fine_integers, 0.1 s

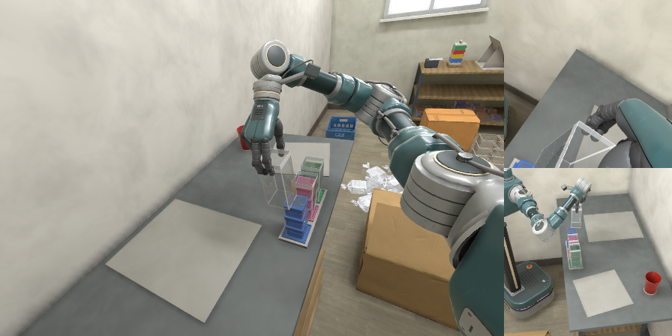R 275 -395 280, -14 0 -99, 59 80 -9, 57, tips 15 10 124, 24 81 125, 7 82 125, -10 43 56, -22 42 51. Base. Camera 339 59 577, -2 -83 -56, -99 11 -13
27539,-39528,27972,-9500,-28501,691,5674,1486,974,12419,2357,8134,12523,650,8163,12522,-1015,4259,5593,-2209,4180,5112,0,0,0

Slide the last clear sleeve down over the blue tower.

25492,-39342,27845,-8566,-28605,753,4228,1549,2780,12225,2263,7121,12425,628,7234,12289,-1064,4208,5635,-2170,4186,5127,2,0,2
